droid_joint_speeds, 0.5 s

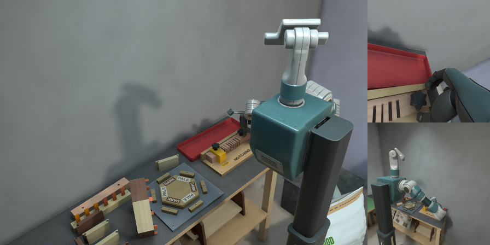R joints 10 54 -33 107 13 -77 81, 478 -336 89, 0 0 -100, 75 -67 0, 55, tips 14 9 125, 24 79 125, 6 79 126, -10 40 66, -22 39 60. Torso joints 811. Base. Camera -408 822 1186, 62 -52 -59, -67 -74 -5

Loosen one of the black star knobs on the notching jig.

[0.05, -0.09, -0.04, 0.00, -0.06, -0.08, 0.00, 0.48, 0.005, 0.006, 0.000, 0.000, 0.000, 0.000, 0.000, 0.000, 0.000, 0.000, 0.000, 0.000, 0.000, 0.000, 0.000, 0.001, 0.000, 0.000, 0.000]
